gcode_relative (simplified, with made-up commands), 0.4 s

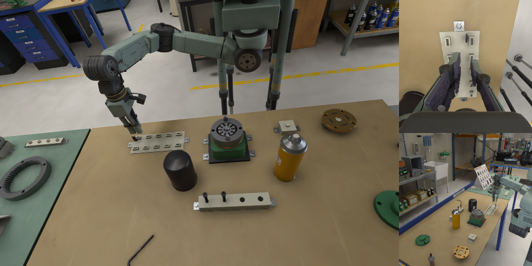R 608 -375 89, 0 1 -100, -98 -18 0, 17. Base. Camera 1030 45 600, -61 -26 -75, -22 96 -15

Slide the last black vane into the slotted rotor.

G91 G1 X1.4 Y-19.9 Z-21.7
